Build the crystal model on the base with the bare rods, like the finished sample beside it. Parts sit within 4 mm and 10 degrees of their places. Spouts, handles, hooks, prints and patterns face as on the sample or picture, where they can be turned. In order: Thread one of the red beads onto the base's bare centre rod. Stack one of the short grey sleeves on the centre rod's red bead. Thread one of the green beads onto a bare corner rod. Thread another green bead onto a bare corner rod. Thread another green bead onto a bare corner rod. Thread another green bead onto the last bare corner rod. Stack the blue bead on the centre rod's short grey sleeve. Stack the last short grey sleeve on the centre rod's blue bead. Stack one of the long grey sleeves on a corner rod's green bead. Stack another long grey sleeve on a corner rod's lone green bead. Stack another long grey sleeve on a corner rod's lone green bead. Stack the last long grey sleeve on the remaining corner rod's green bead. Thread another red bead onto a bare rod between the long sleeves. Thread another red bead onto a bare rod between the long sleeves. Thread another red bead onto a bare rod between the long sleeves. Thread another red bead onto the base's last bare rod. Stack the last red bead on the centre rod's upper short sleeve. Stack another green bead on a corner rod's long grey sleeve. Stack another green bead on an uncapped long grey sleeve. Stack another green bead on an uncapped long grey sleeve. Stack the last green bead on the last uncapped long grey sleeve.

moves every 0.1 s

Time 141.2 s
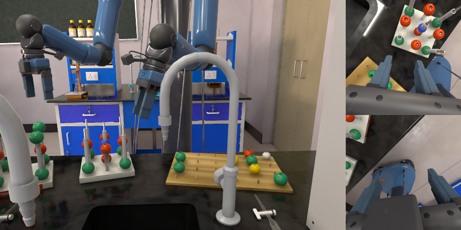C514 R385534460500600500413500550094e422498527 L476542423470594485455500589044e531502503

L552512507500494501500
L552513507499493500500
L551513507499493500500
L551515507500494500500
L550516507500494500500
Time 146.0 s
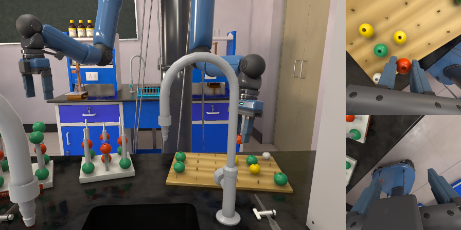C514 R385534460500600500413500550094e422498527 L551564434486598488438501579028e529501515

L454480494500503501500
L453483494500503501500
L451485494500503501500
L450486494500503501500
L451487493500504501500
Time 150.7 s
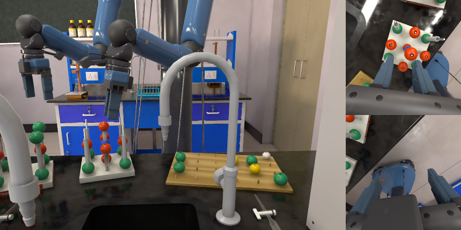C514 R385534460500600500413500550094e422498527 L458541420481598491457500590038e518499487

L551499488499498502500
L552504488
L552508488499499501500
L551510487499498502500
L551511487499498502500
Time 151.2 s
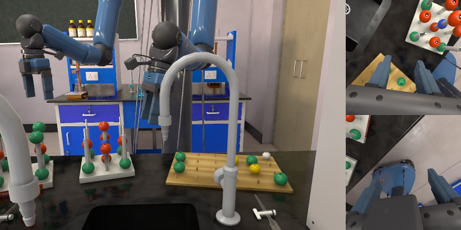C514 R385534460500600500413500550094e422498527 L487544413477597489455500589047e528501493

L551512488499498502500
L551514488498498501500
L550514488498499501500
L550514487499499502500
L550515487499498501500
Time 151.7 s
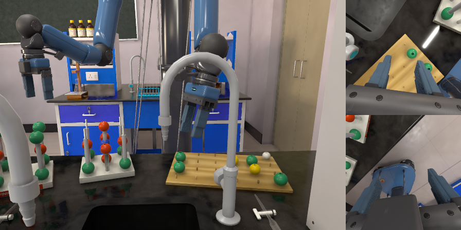C514 R385534460500600500413500550094e422498527 L515551406474595486452499588047e532501494

L550515487499498501500
L550515488499498501500
L550515488498498501500
L551516488498498501500
L550516488499499502500
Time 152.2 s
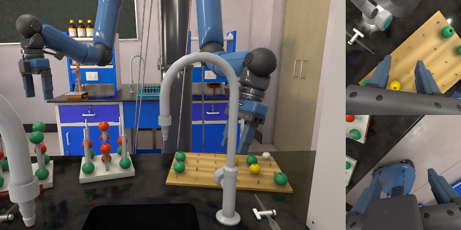C514 R385534460500600500413500550094e422498527 L542560399471594483449500586047e538500486

L549516488499499502500
L547515488499498501500
L543513489499498501500
L531509492
L519505496499499500500
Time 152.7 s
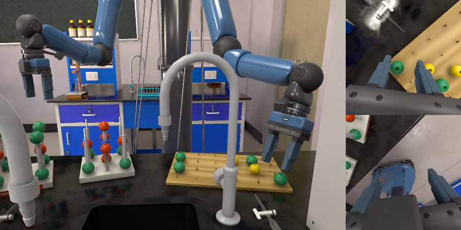C514 R385534460500600500413500550094e422498527 L566568393468593481447499585047e549495474

L509502498
hold
hold
hold
L499509501
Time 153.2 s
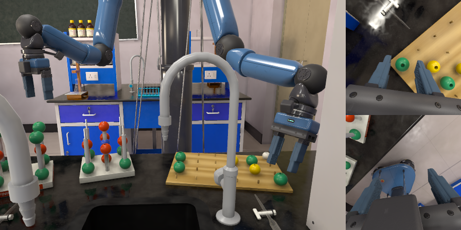C514 R385534460500600500413500550094e422498527 L568568393468593480447500585047e550494473

L499517501
L500519501
L501518500500500500481
L500513500
L500506500
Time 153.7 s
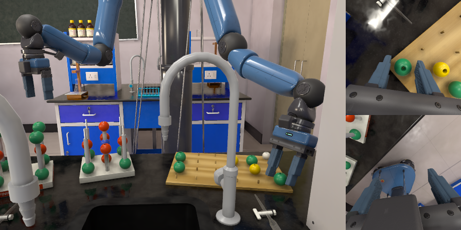C514 R385534460500600500413500550094e422498527 L568577393468593480447500585047e552492470

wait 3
L500500500500500500494
hold
hold
L500493500
L499485501
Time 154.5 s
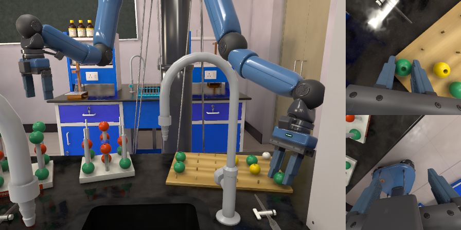C514 R385534460500600500413500550094e422498527 L568577393468593480447500585032e552493470

L493477502
L486472503
L473470506
L461471508
L455475509
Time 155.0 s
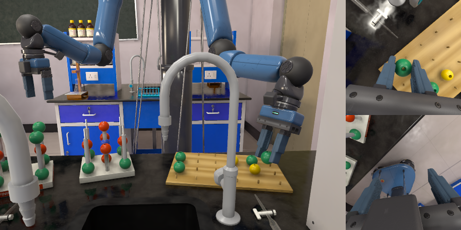C514 R385534460500600500413500550094e422498527 L557562395469593480447500585032e544497480

L452479509
L450482509
L450484509
L451486510
L450487510
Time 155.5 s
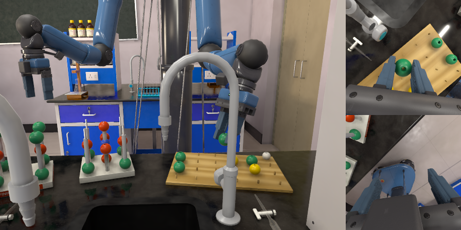C514 R385534460500600500413500550094e422498527 L530552400469593480447500585032e535501491

L449488510
L450488510
L450489510
L449489509
L450491510
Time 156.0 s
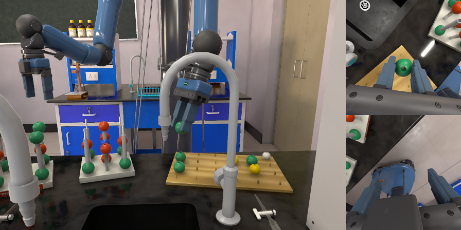C514 R385534460500600500413500550094e422498527 L505546405469593480447500585032e531501496

L449491510
L449491510
L450491509
L452492509
L457493508
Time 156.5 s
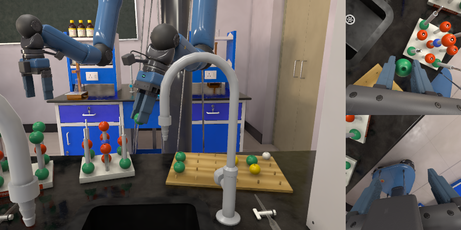C514 R385534460500600500413500550094e422498527 L474541411469593480447500585032e527501494

L469495506
L481497504
L492499502
hold
hold
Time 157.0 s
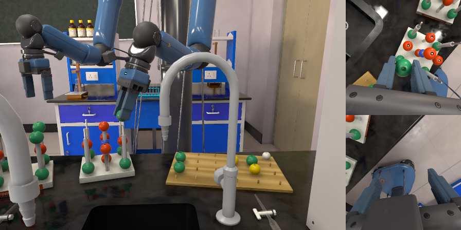C514 R385534460500600500413500550094e422498527 L465540413468593480447500585032e524500492

hold
hold
L500504500
L499508499
L500509499
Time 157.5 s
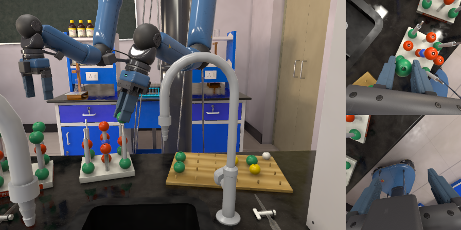C514 R385534460500600500413500550094e422498527 L465542413468593480447500585032e524500492

L500509500
L500512501
L500515500
L501513500
L501509500500500500510
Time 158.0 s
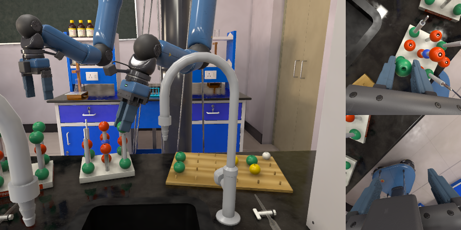C514 R385534460500600500413500550094e422498527 L465549413468593480447500585032e525501492

L500505501
hold
hold
hold
hold
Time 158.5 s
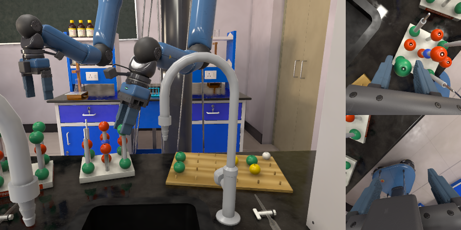C514 R385534460500600500413500550094e422498527 L465550413468593480447500585042e525501493

L500494500
L501490500
L506491502500501500500
L514496506500502500506
L525505510500502500500
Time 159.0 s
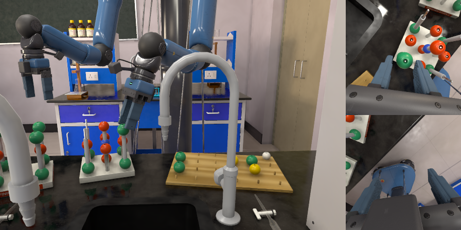C514 R385534460500600500413500550094e422498527 L469547414468593481448500586042e526501494

L534513514500503500500
L539519516500504500500
L542523517500504500500
L542525517500504500500
L540526517500504499500
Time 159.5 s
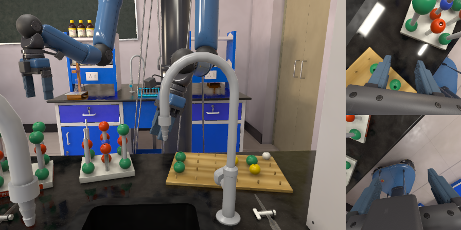C514 R385534460500600500413500550094e422498527 L491559423466593483455500589048e534502508

L537525516500503499500
L533522513500503500500
L524517510
L515510506500501499500
L507504503
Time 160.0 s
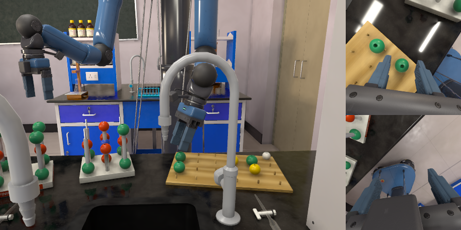C514 R385534460500600500413500550094e422498527 L504568429466593485458500591048e534501516

L502501501
L500500500500500500500
hold
L500501500
L500508500
L501516500
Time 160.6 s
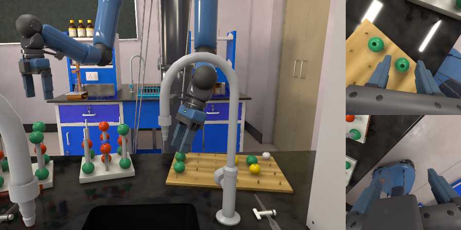C514 R385534460500600500413500550094e422498527 L505571429466593485459500591048e534501516

L501519500
L500518501500500500480
L500512500
L500505500
L500502500
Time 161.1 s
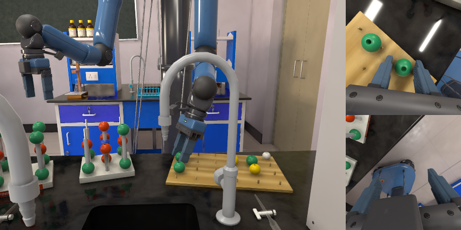C514 R385534460500600500413500550094e422498527 L505578429466593485459500591035e534501515

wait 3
L500499500500500500495
hold
L500500500
hold
hold
L500494500
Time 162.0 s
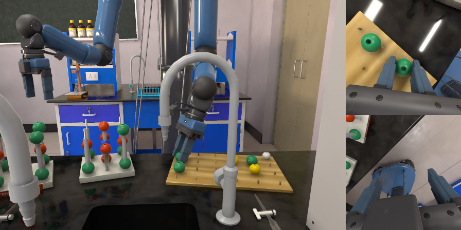C514 R385534460500600500413500550094e422498527 L505578429466593485459500591031e534501514

L499486500
L495477501
L489470503
L479467505
L470466505
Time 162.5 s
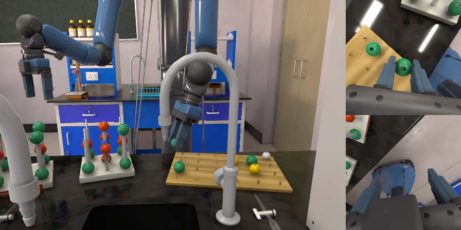C514 R385534460500600500413500550094e422498527 L500565430466593485458500591031e535501517

L464467506
L461469506
L459472506
L458474507
L458476508
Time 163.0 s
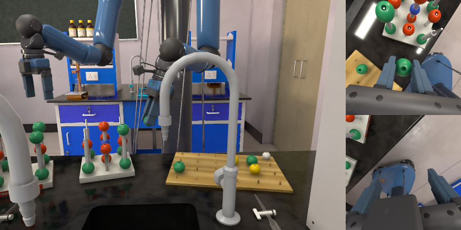C514 R385534460500600500413500550094e422498527 L480550433467593485458500591031e537501512

L458477507
L460481507
L465486506
L476494504
L487499502
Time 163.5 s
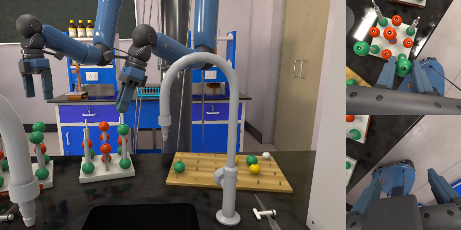C514 R385534460500600500413500550094e422498527 L459540437466593485459500591031e531502504

L495501501
hold
hold
hold
L500504500
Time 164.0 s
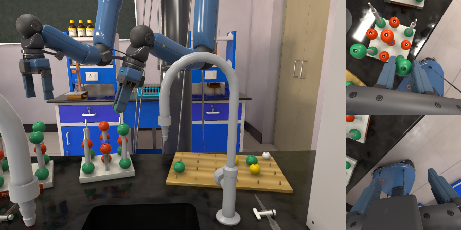C514 R385534460500600500413500550094e422498527 L457540437466593485459500591031e531502503

L500508500
L500509500
L500509500
L500512500
L500515500
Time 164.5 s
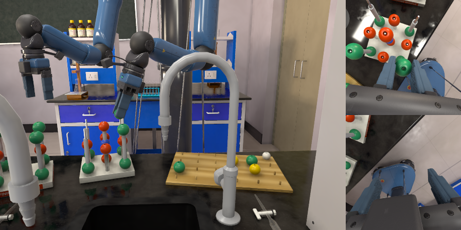C514 R385534460500600500413500550094e422498527 L457545437466593485459500591031e531502504

L500514500499500500500
L500509500499500500510
L501505500
hold
hold
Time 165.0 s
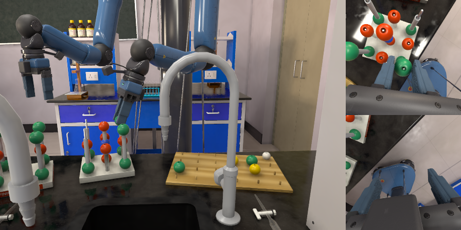C514 R385534460500600500413500550094e422498527 L457550437466593484459501591041e532502504

hold
hold
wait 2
L500493501
L500486500
L502479498500499501500
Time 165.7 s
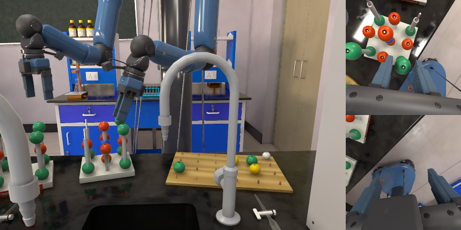C514 R385534460500600500413500550094e422498527 L457546437466593484459500591041e532502504

L506475496500498501500
L513481493500496501500
L519491489499494502506
L527504485499491503500
L533514481498489503500
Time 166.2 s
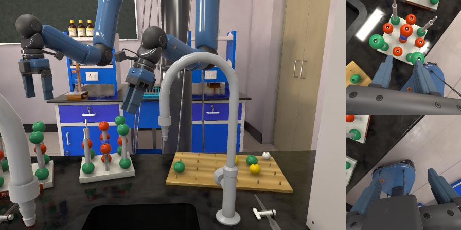C514 R385534460500600500413500550094e422498527 L468541431464591479448500585045e534502507

L536522480497488503500
L537526479497488503500
L537528479497488503500
L536528479497488503500
L536529479496488503500
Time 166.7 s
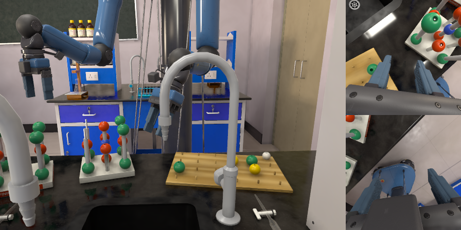C514 R385534460500600500413500550094e422498527 L488556419465587466430499572047e536501514

L536528478496488503500
L533525481497489502500
L528521484497491502500
L520515488497493501500
L512509493498496500500
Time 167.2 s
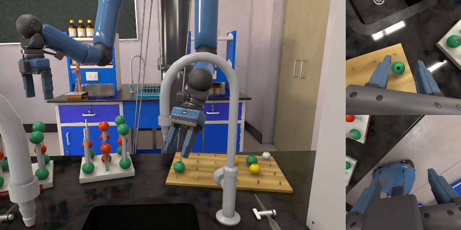C514 R385534460500600500413500550094e422498527 L503567411468584456419500559047e534501514

L506504497
L502500499500499500500
hold
hold
L500508500
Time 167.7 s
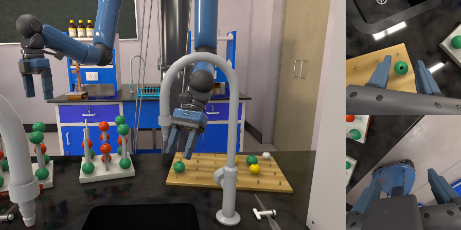C514 R385534460500600500413500550094e422498527 L504568410468584456418500558047e534501514

L500517500
L500520500
L500518501500500500481
L500512501
L500506500
